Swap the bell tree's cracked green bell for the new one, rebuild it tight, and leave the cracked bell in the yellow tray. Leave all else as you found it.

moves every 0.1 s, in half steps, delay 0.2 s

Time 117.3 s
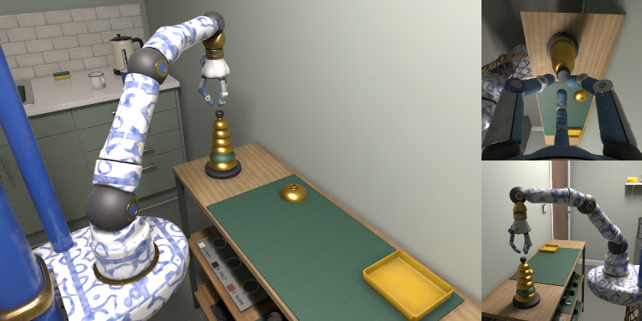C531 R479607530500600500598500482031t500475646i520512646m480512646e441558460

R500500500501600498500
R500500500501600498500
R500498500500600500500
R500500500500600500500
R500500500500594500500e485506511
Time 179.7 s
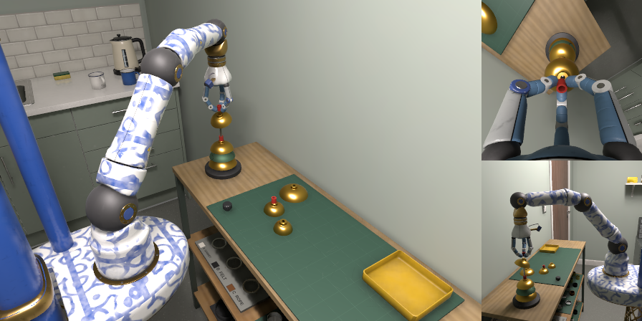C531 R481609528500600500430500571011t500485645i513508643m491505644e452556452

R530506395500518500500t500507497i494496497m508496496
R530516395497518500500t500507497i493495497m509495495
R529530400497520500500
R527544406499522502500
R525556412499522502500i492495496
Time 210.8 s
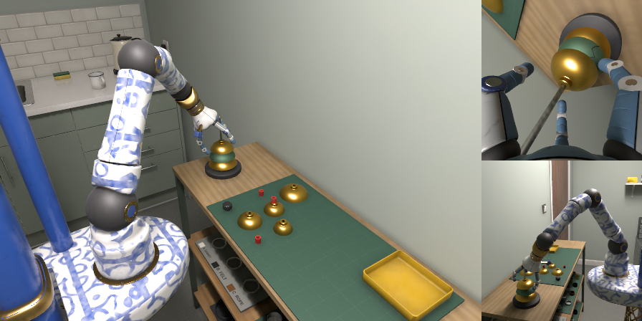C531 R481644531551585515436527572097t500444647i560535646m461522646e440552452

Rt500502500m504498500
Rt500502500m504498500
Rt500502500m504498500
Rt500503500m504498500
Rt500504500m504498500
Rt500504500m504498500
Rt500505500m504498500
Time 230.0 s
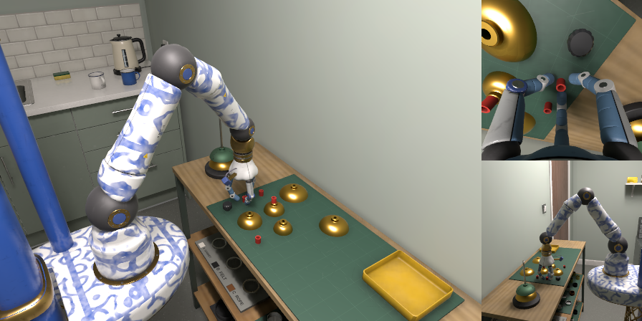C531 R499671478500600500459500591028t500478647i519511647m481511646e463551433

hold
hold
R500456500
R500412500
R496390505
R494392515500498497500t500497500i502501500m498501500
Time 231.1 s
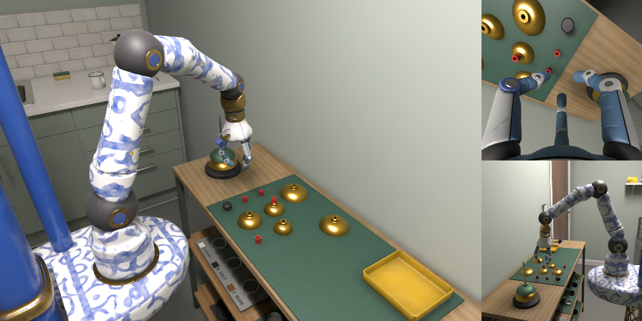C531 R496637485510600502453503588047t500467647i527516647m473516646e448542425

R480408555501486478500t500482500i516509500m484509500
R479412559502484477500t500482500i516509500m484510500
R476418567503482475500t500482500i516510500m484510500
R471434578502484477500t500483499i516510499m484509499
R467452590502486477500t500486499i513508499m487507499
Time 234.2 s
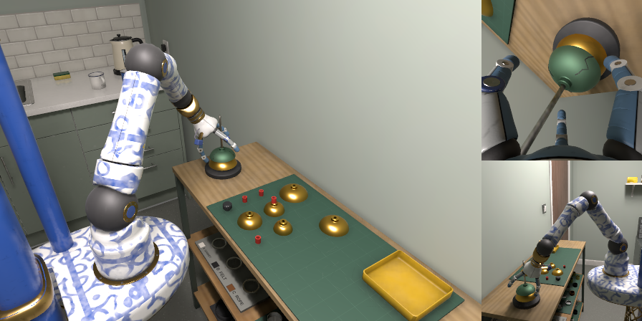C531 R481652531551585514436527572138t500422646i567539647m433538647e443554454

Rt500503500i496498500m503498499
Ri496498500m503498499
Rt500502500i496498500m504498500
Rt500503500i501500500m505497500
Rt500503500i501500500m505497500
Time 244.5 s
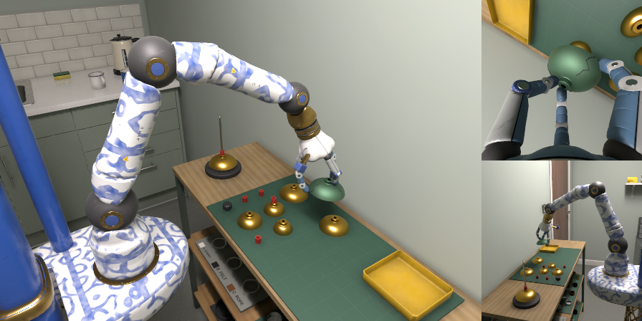C531 R558629436543590496464521591048t500486645i560535646m489506646e459544415

R569524416499510502500
R569524416502510501500
R569524416500510500500
R570524415500510500500
R569524416499510502500
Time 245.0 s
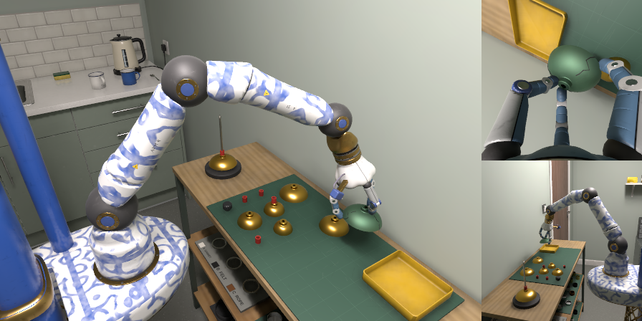C531 R577637412540591492474520594048t500486645i560535646m489506646e477555408

R569524416499510502500
R569524416500510500500
R565522421500510500500
R541514451
hold
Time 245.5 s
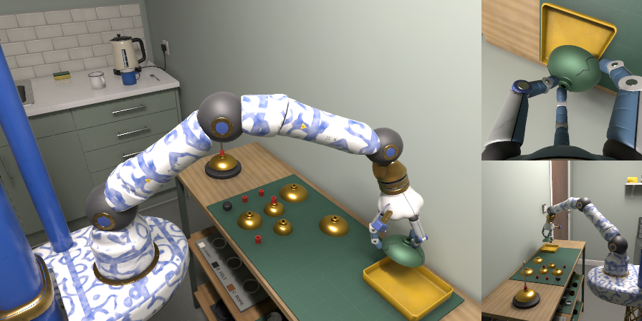C531 R595643390537592489482519596048t500486645i560535646m489506646e494573400

R500498500
hold
R500502500
R501518506500502500500
R500536510
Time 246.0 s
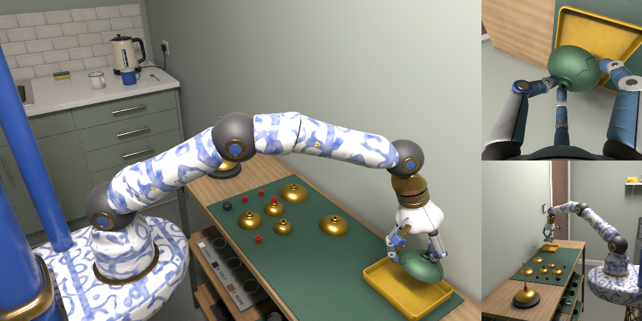C531 R599645386537592488483520597048t500486646i560535646m489506646e495576399

R502548511
R500550507t500504499i489492502m510498496
R499552502
R500548500
R500536500i488494502
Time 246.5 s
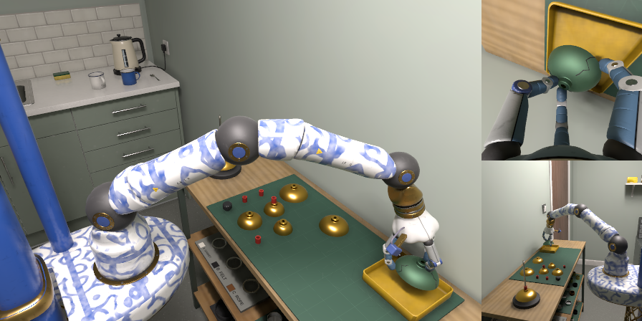C531 R599655387537592487484520597048t500485646i560534646m489506646e497579400

R499520502
R498508499i487494502
R498502499
hold
hold
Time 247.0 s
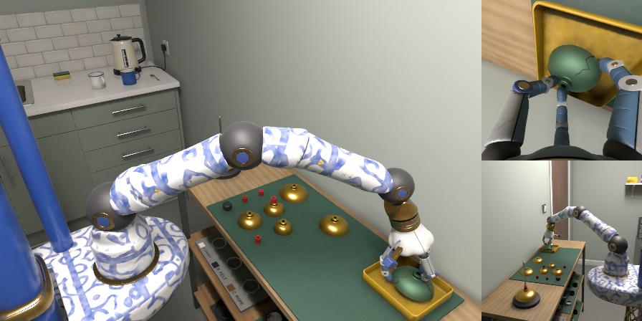C531 R599662387537592487484520597048t500486646i561534646m489507646e498581400

R500502500t500502499i494497501m505499498
R500504500t500499500i500499500m501500500
Ri501500500m499500500
Rt500498500i501501500m498501500
R500496500t500498500i501501501
R500494500t500497500i502501501m497502500
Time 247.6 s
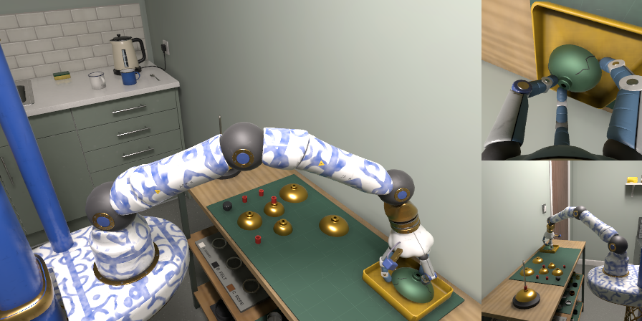C531 R599663387537592487484520597051t500484646i562535646m488507647e499582400

R500492500t500491500i501501500m492505500
R500490500t500486500i499500500m487507500
R500478500t500486500i497499500m486508500
R499462502i496498500
R492434511i496498500
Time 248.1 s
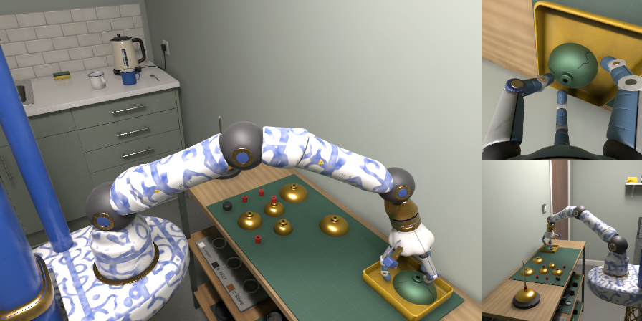C531 R599661387537592487484520597068t500472646i563536647m478513646e498581400

R483418527t500503500i498499500m503498500
R468436558501500506500t500510500i494497500m508495500
R453470585503498512500t500511500i490495500m509495500
R445492599505498514500t500505500i489494500m504498500
R444498600505498514500t500503500i489494500m503499500
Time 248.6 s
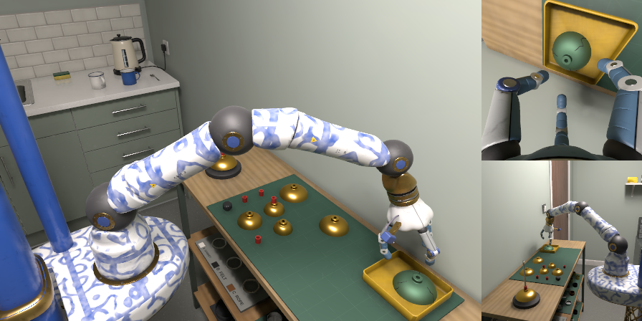C531 R594646396535593488484519597064t500473646i557532647m476514647e492571405

R441498601503498512500i489494500
R443500602503498512500i489494500m501499500
R441500601503498512500i490494500
R441500601505498514500i490494500
R444500600505498514500i490494500
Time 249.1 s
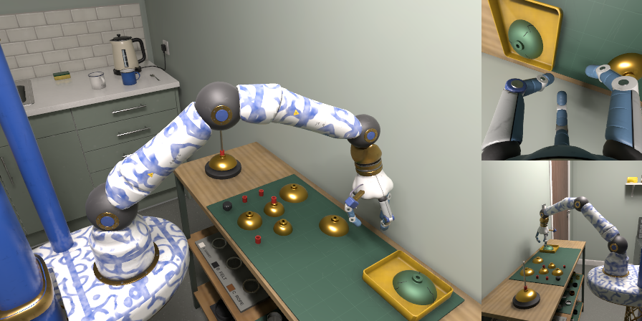C531 R579646421526596491480514597045t500478646i540523647m480512647e485563415

R442500599503498512500i490494500
R444500600503498512500i490494500
R442500599503498512500i490494500
R442500599505498514500t500503499i498499499m505497498
R442500599505498514500t500500501i499499500m501500500
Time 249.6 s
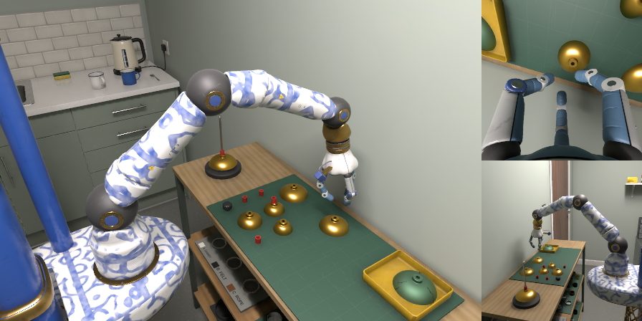C531 R565646445517598494478509597035t500478646i527515647m480511647e481561423

R444500600503498512500t500501500i499499500m501500500
R444500600503498512500t500499500i497498500m498501501
R444506600505498514500t500499500i497498500
R447518593505498514500i498499500
R460552568
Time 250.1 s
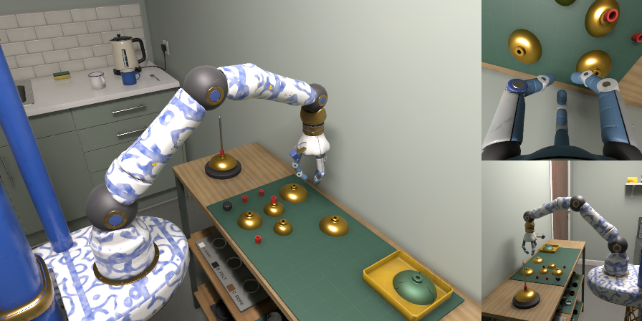C531 R548646474505600498475503597029t500478646i521512646m482511646e479563434

R474578543
R489560519502500501500
R496522505
hold
hold
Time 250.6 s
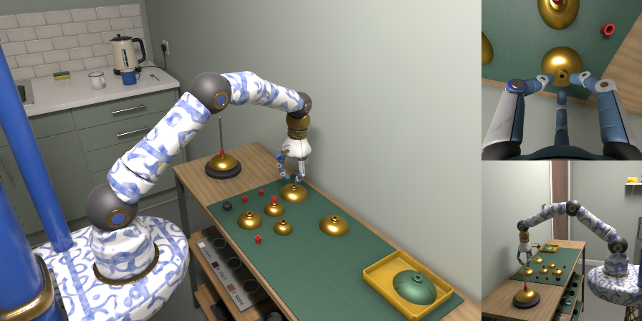C531 R541658487500600499475501597029t500478647i520511646m481511647e481568440

hold
hold
R500520500
R500538500
R500538500
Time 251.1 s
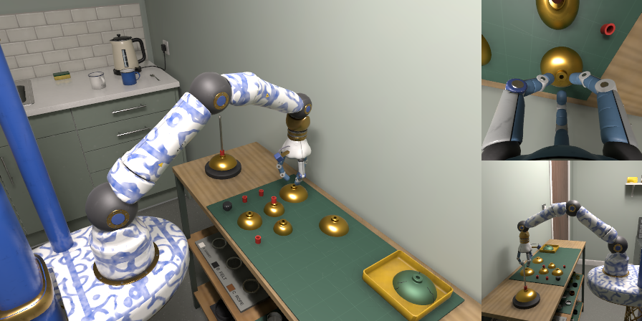C531 R541660486500600500475500597029t500478647i520511646m481511647e481569440

R500524497
R498512499
hold
R500504500
hold
Rt500503500i498499500m502499500
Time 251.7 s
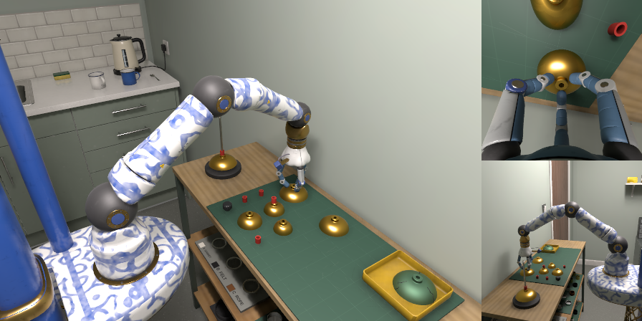C531 R541665486500600500475500597028t500478647i520511646m481511646e482570441

R500500500t500505500i496498500m504498500
R500498500t500505500
Rt500505500i496498500m504498500
Rt500501500i496498500m504498500
Ri496498500m501500500
R500500500t500504499i498499499m503499499
Rt500509496i493496496m508496496
Rt500512494i489494493m512493493
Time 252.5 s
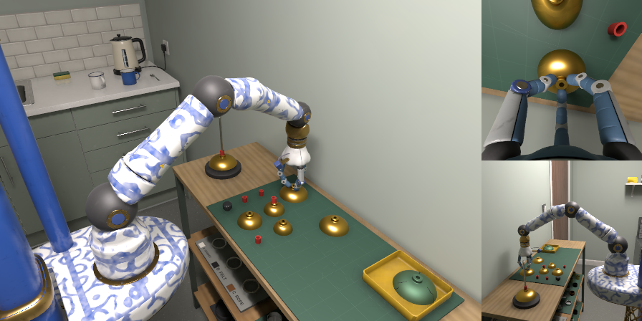C531 R541665486500600500475500597019t500482647i515509647m484509647e482570441

Rt500509496i491495495m510494495
hold
Rm509494496
R500496500
R500484500
R497446500i491494495m510494495
R491408506t500509496m510493494
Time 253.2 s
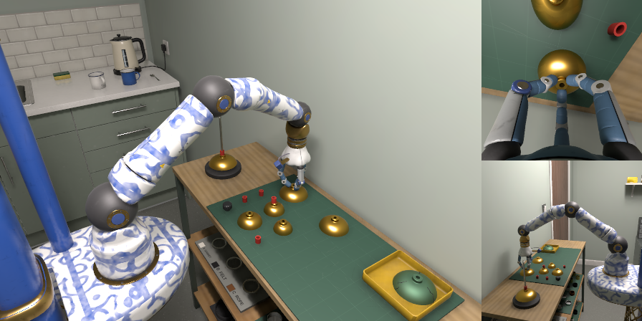C531 R541665486500600500475500597017t500484647i514509646m485509646e482570441

R473394520500492500500i490493495m511493494
R454402536500486500500t500511495i488493494m512492493
R440412545500482500500i487493493m513492493
R432418549500480500500
R431418551499480502500
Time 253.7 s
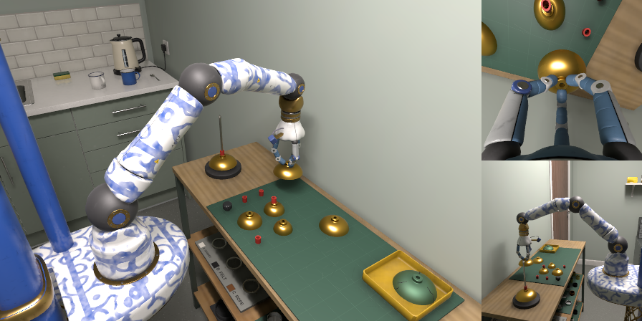C531 R532640493500600500467500594017t500484647i514508646m485508646e473561439

R431418551499480502500i488492493
R432420552499480502500
R431422551500480500500
R428426554500478500500
R424430556502476501500
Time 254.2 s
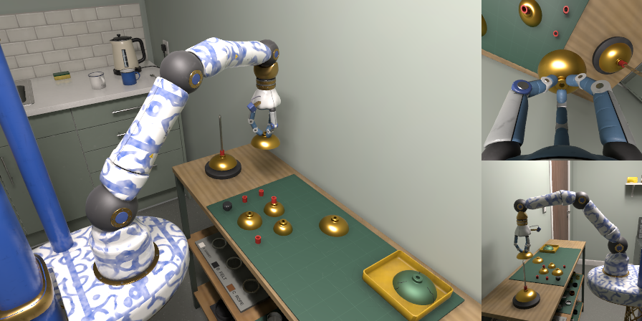C531 R514620506500600500450500587017t500484647i514508646m485508646e464556442

R419446560500478503500
R415462562499482502500
R409478567500482500500
R409490567500482500500
R421504557500484500500
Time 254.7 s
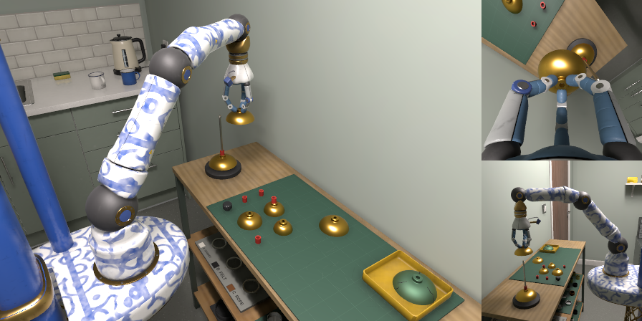C531 R493607521500600500435500576017t500484647i514508646m485508646e457556449

R441518544502488501500
R466532522502492501500
R488542506
R500532500
hold
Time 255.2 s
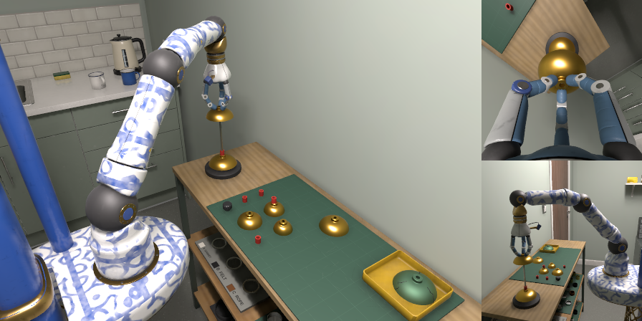C531 R480613530500600500428500570017t500484647i514508646m485508646e453558454

hold
hold
R500502500
R500506500
R500508500
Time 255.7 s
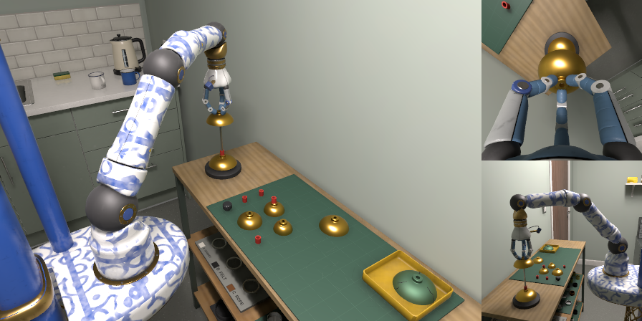C531 R480615531500600500428500570017t500484647i514508646m485508646e453558454

R500508500
R498506499
hold
hold
hold
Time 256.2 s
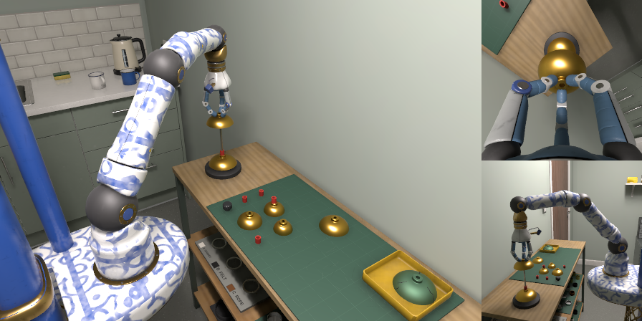C531 R480617531500600500428500570017t500484647i514508646m485508646e453558454

R501528498
R501558498
R500572500
R498572499
R500572497
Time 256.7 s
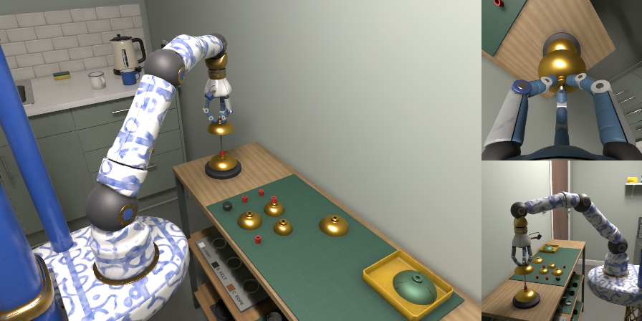C531 R480627531500600500428500570017t500484647i514508646m485508646e454558454

R500568497
R498550499
R498528499t500508496i491494495m510494494
R498512499t500503499i497498499m504498499
Rt500499500i501500500m499500500
